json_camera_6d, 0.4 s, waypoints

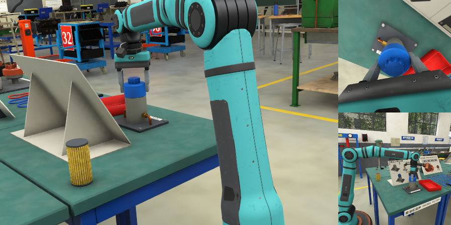R -115 -81 1384, 6 96 28, -99 3 10, 73. Base. Camera 423, -6 -96 -28
{"arm": {"position": [-0.115, -0.081, 1.384], "rotation": [-0.085, 0.283, -0.955, -0.995, 0.032, 0.098], "gripper": 0.073}, "base": [0.000, 0.000, 0.000]}

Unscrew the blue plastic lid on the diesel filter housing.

{"arm": {"position": [-0.116, -0.081, 1.381], "rotation": [0.827, 0.110, -0.551, -0.559, 0.260, -0.787], "gripper": 0.063}, "base": [0.000, 0.000, 0.001]}
